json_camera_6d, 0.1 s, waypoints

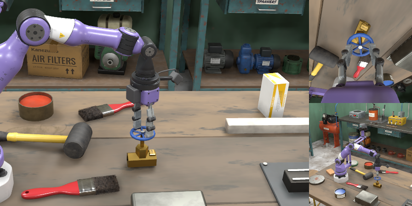R -28 59 1208, -5 88 48, 61 40 -68, 37. Camera 748, 5 -88 -48
{"arm": {"position": [-0.028, 0.059, 1.208], "rotation": [0.790, -0.262, 0.555, 0.612, 0.403, -0.681], "gripper": 0.037}}

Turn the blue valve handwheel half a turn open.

{"arm": {"position": [-0.028, 0.066, 1.212], "rotation": [0.793, -0.266, 0.548, 0.608, 0.404, -0.683], "gripper": 0.036}}
